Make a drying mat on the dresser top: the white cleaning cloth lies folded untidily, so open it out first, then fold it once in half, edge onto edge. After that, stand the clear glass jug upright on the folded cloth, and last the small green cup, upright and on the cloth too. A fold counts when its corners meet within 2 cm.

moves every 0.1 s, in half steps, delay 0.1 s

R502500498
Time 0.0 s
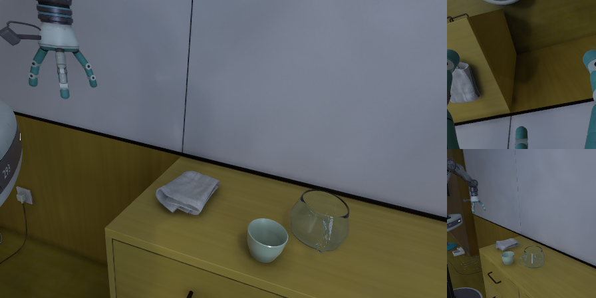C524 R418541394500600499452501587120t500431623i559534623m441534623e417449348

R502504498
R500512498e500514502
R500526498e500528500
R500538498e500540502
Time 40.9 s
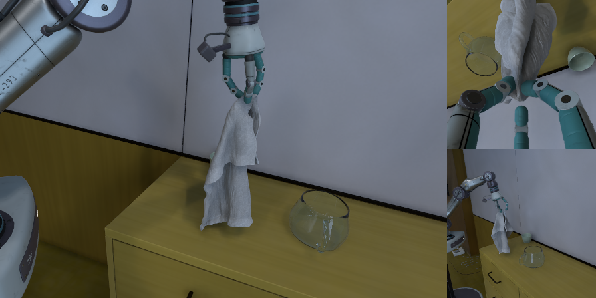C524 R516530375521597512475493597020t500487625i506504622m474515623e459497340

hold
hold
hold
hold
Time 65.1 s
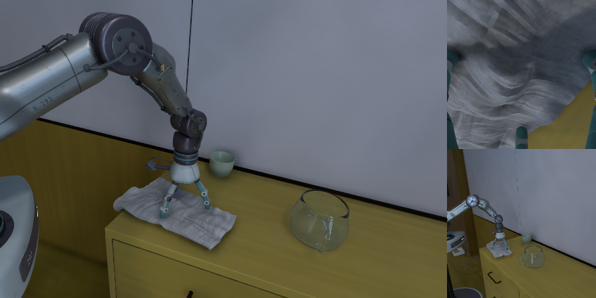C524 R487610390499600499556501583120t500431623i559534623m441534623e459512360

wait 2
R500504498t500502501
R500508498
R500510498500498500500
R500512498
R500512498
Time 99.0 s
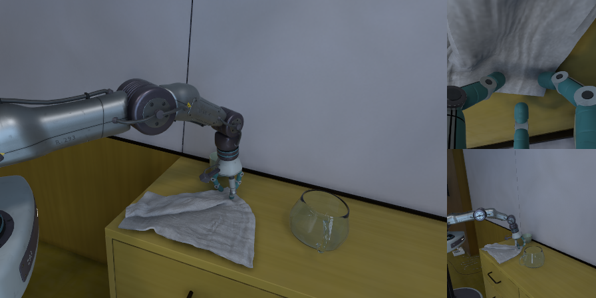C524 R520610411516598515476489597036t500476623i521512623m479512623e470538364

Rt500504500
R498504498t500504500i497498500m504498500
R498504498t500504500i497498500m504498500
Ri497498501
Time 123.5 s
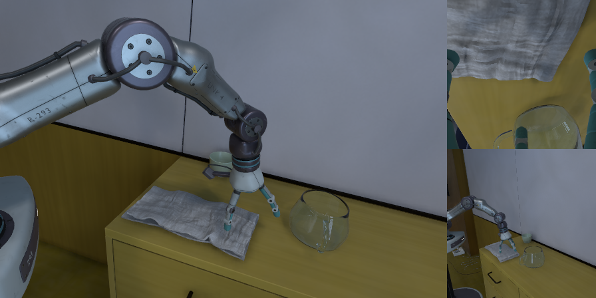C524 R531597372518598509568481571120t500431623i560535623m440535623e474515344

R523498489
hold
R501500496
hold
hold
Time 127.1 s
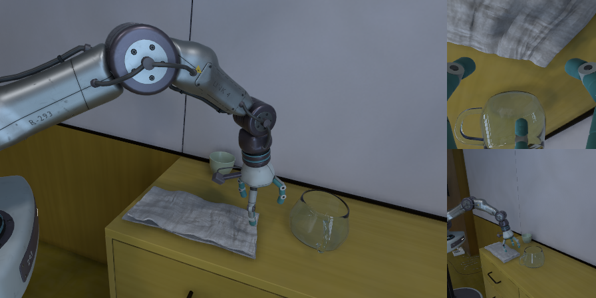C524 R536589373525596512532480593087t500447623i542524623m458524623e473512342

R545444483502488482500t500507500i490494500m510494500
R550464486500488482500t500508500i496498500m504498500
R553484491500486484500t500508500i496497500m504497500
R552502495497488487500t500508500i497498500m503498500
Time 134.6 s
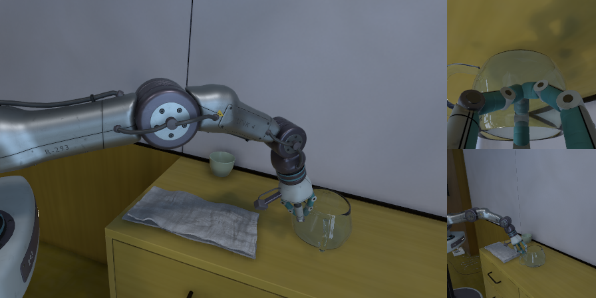C524 R559595371542589517510478597000t500497617i505503619m490506623e483532341

R493474494500500500500
R493474494500500500500
R495478495
R497486495500500500500
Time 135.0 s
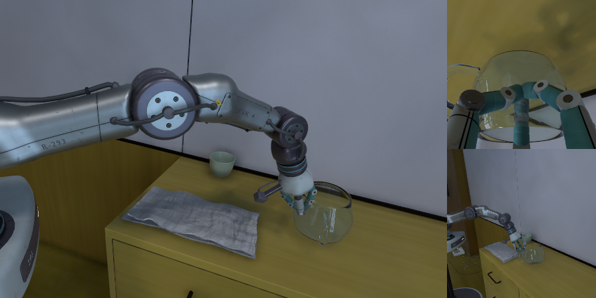C524 R558591371541590516509478597000t500497617i505503619m490506623e482529341

hold
hold
hold
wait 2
R489480494
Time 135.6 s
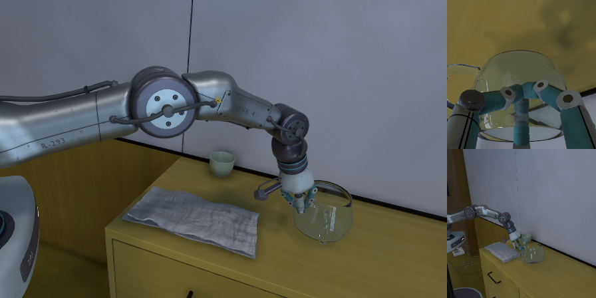C524 R558590371540590516510479597000t500497617i505503619m490506623e482528341

R477466491500500500500
R457468490500498502500
R441480491
R430488491500496500500
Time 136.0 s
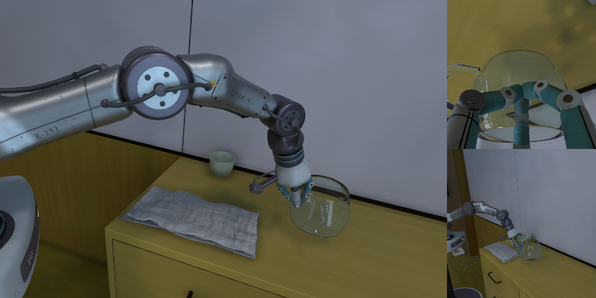C524 R551585369539591516509479597000t500497617i505503619m490506623e476515339

R428494490500494500500
R428498492500494500500
R428498492500494502500
R428498492500494502500i479488482
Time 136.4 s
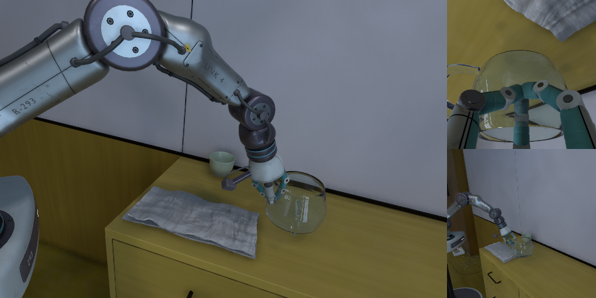C524 R538584368539591517506479598000t500497617i505503619m490506623e469505338

R428498492500494502500
R428498492500494500500
R430498493500494500500
R430498493500492502500
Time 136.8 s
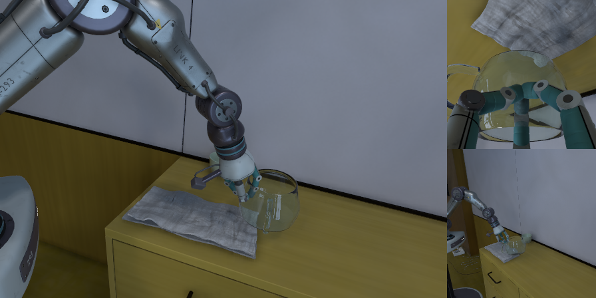C524 R522584367537591518502480598000t500497617i505503619m490506623e460496336

R430498493500492502500
R430500493500492500500
R436506494500492500500
R456516494500494500500
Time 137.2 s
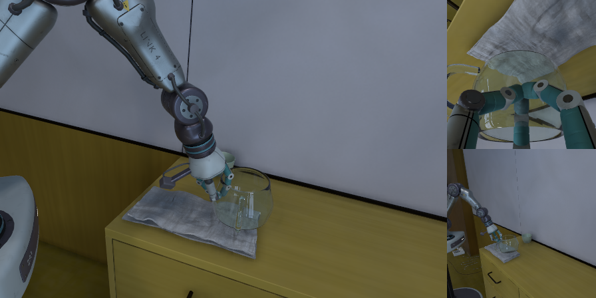C524 R505584366535591520495480598000t500497617i505503619m490506623e451489335

R476526497500496500500
R490528498
R498524500
R500512498
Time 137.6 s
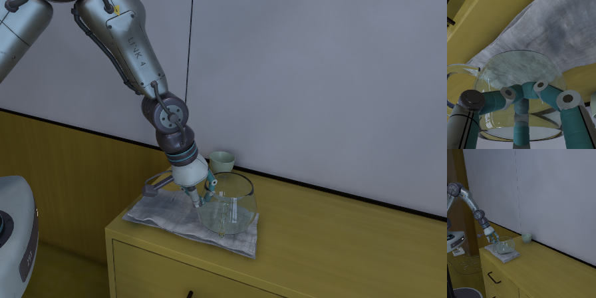C524 R500590366534592521493481598000t500497617i505503619m490506623e453491337

hold
hold
hold
hold
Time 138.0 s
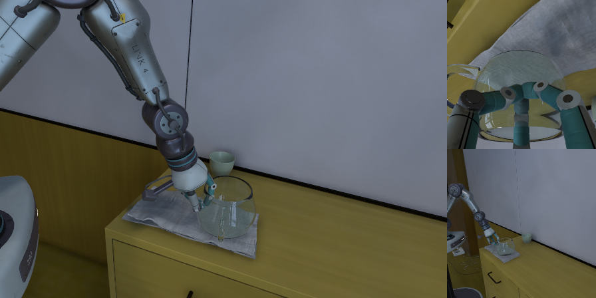C524 R500591366534592521493481598000t500497617i505503619m490506623e453492337

R500500498
R500504500
R500506502
R500506502
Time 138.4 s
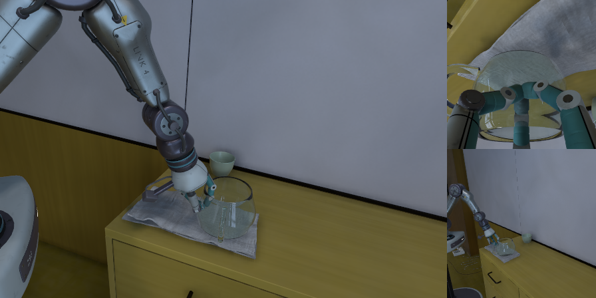C524 R500593366534592521493480598000t500497617i505503619m490506623e454492338

R498506500500498498500
R498506498
R500506498
R500506498
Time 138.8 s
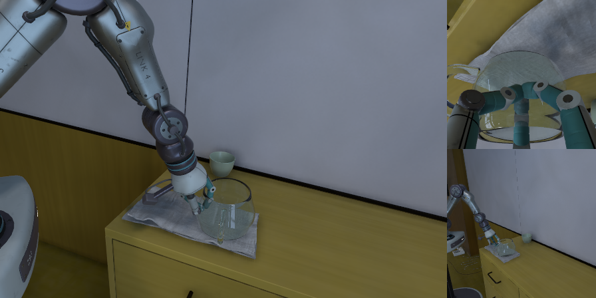C524 R500594367534592521492481598000t500497617i505503619m491505623e455493338

R500508498
R500498498
Ri480488483
hold
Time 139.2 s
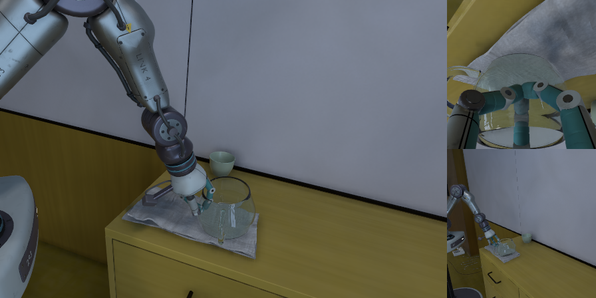C524 R500595367534592521492480598000t500497617i505503619m491505622e455493339

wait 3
Rt500510493i481489484m525486478
R500500498t500505497i490494493m513492491
Rt500499500i500500501m500500501
R501498496500500500500t500498500i502501500m498501500
Rt500496500i504502500m496502499
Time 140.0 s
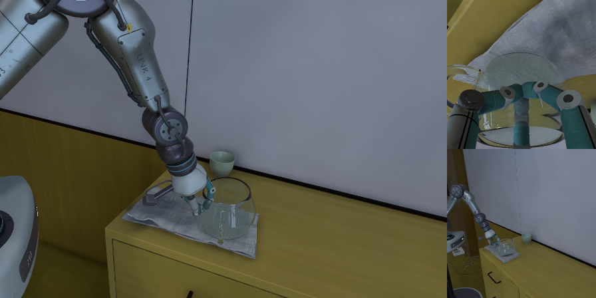C524 R500595367534592521492480598002t500495618i506503620m490506623e455493339

Rt500487502i511506501m488507499
R498500498t500473505i522513503m477514499
Rt500475504i521512503m475514498
Rt500481503i516509503m485509500
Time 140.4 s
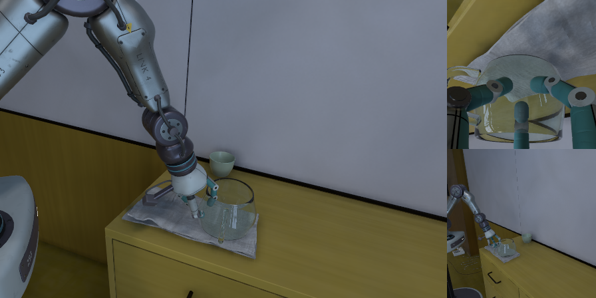C524 R500595367534592521492481598035t500478621i519511622m476514623e455493338

Ri509505501m496502500
Rt500496501m502499501
Rm503498501
Rt500499500
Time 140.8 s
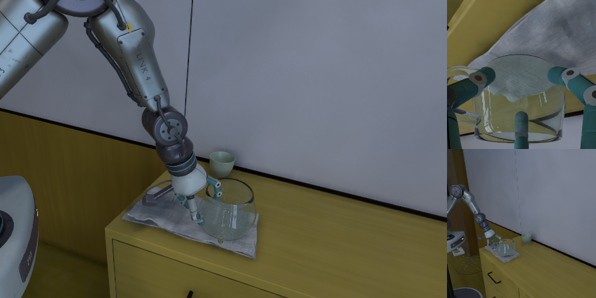C524 R500595367534592521492480598060t500464623i531518623m467519623e455493338

hold
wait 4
R498480498t500501500i499499500m502499500
R497458495t500506499i493496499m507496499
R495446495t500501500i499500500m501499500
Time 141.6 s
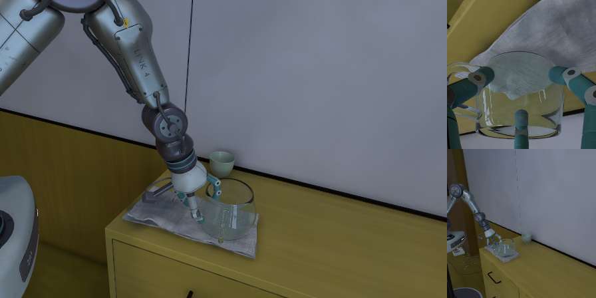C524 R500590367534592521492480598056t500465623i530517623m470517623e452491337

R495442497
R494442509500498502500m498501500
R494446527500494502500t500499500i501501500
R497466561500486502500
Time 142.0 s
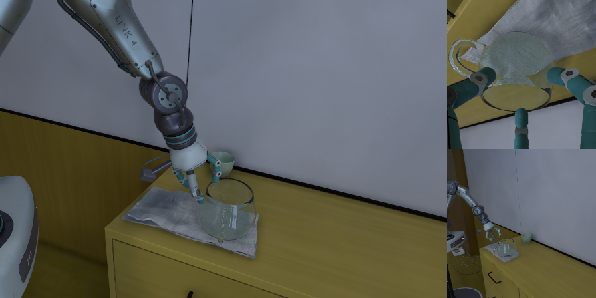C524 R499580368533592521491481598056t500465623i530517623m470517623e446487334

R500488592500478502500
R501500609500476502500
R498500612500478500500
R498502610500480500500
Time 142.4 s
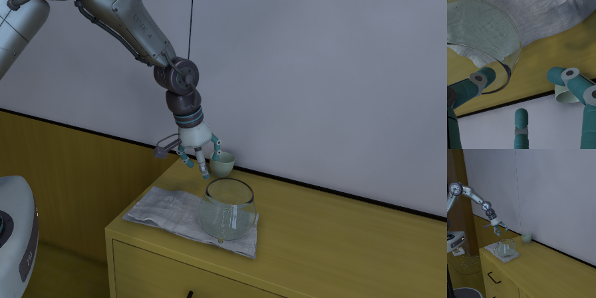C524 R499577388528593525477481595056t500465623i530517623m470517623e447490340

R499506608500482500500
R505522606502484500500
R511538601502486498500
R514546595502490498500
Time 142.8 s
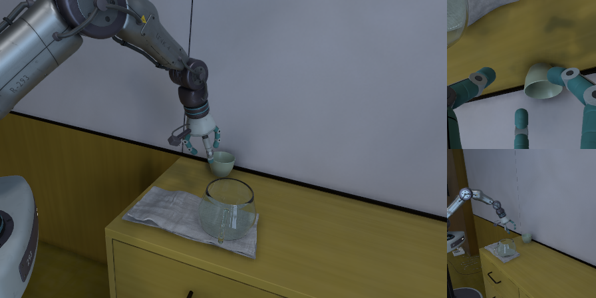C524 R501581413524593528464482591056t500465623i530517623m470517623e453504357

R514544587502492498500
R512536568502492498500
R509524545
R503512521
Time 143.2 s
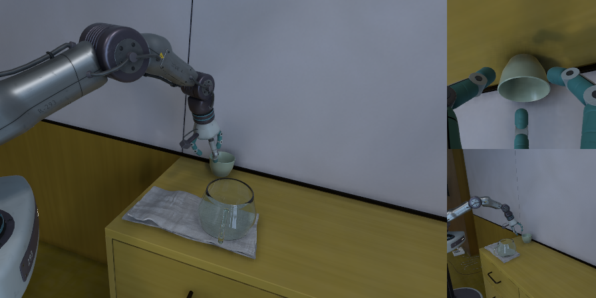C524 R503589428523593529459482589056t500465623i530517623m470517623e457517366

hold
hold
R500498498500500500500
hold
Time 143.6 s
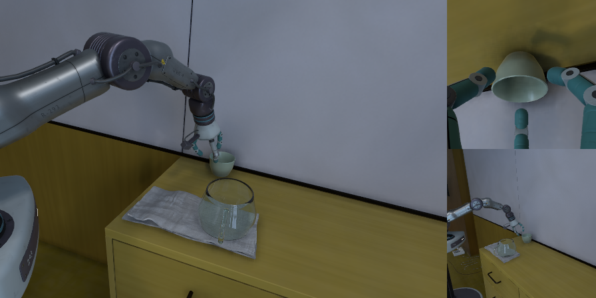C524 R503590430523593530459481589056t500465623i530517623m470517623e457520368

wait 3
R501498496
R503498497
hold
hold
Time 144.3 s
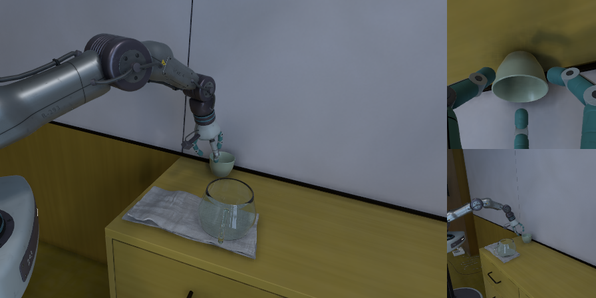C524 R504590430523593530459481589056t500465623i530517623m470517623e457521368

hold
R502510498t500505500i496498500m504498500
R504524501
R505530503i496498500m504498500
R507532504t500505500i496498500m504498500
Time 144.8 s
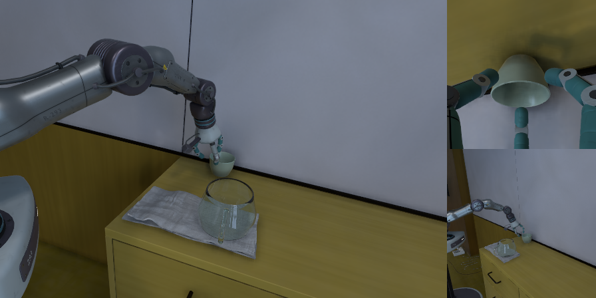C524 R504593430523593530459481589049t500469623i527516623m473516623e458523369

R507532504t500501500i499499500m501499500
R506534501t500510497i487493496m513493496
R506530501t500502500i498499500m502499500
R506524501t500511497i487493495m513493495
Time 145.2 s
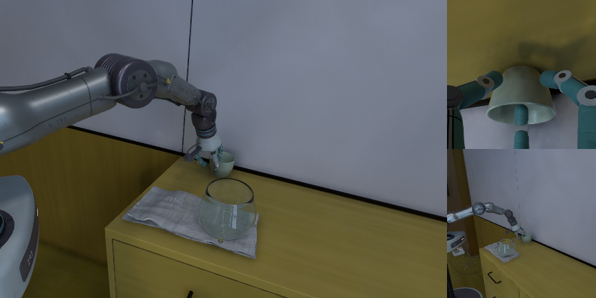C524 R506602432523593530459482589033t500476622i520511621m481511621e460530371

R504514501t500497502i503502502m496502502
hold
hold
hold
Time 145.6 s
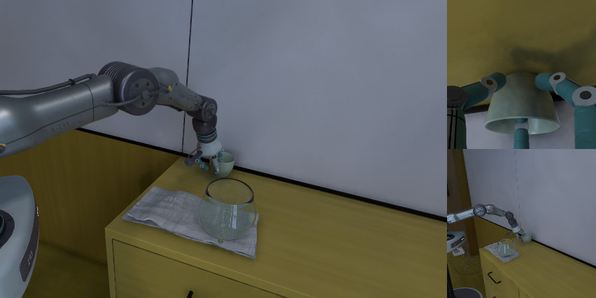C524 R506604432523593530459482589037t500474623i521512623m478513623e460532371

Rt500505500i496498500m504498500
hold
Rt500506500
Rt500506500i496497500m504497500
Rt500505500i496498500m504498500
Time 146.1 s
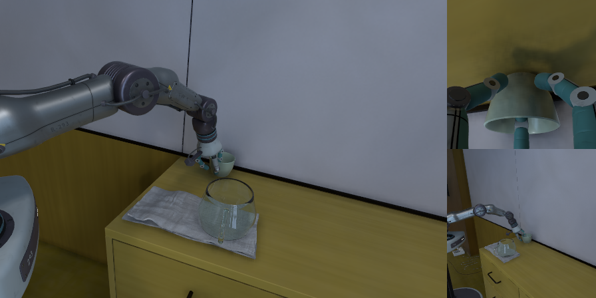C524 R506604432523593530459481589030t500479623i518511623m481511623e460532371

Rt500506500i496498500m504498500
Rt500506500i496497500m504498500
Rt500505500i496498500m504498500
Rt500506500i496498500m504498500
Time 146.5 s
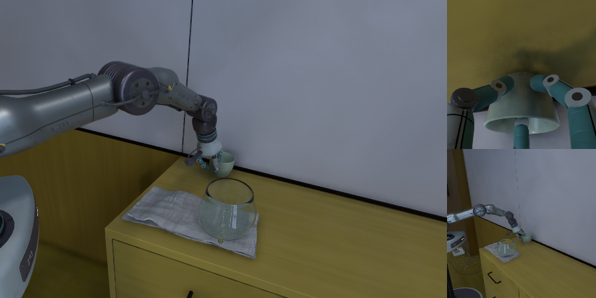C524 R506604432523593530459481589019t500485623i514508623m485509623e460532371

Rt500506500i496497500m504497500
Rt500506500i496497500m504497500
Rt500506500i495497500m503498500
Rt500505500i495497500m500500499
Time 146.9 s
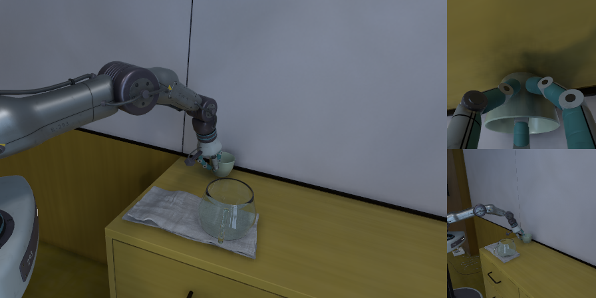C524 R506604432523593530459481589008t500492624i510506623m489507624e460532371

Ri495497500
Ri495497499
Rt500504498i495497497m506497498
Rt500507496i493496495m509495497
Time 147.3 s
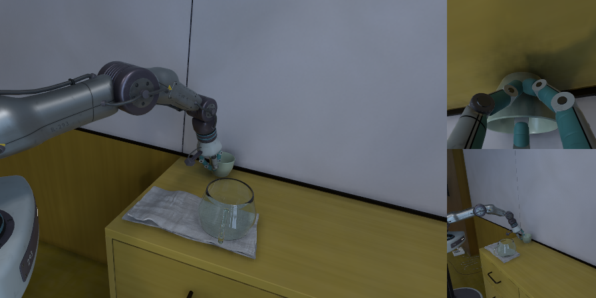C524 R506604432523593530459481589003t500496624i506504624m489507623e460532371

hold
hold
Ri493496496
Rm507496496
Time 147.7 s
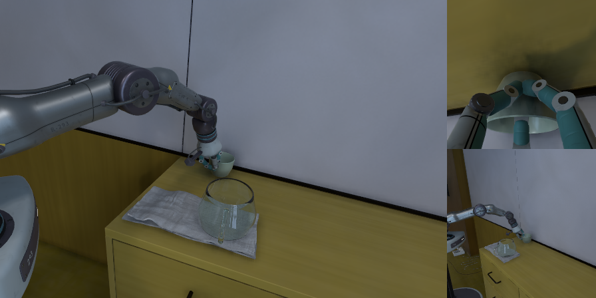C524 R506604432523593530459481589001t500496624i506503623m491505623e460532371

hold
hold
hold
hold
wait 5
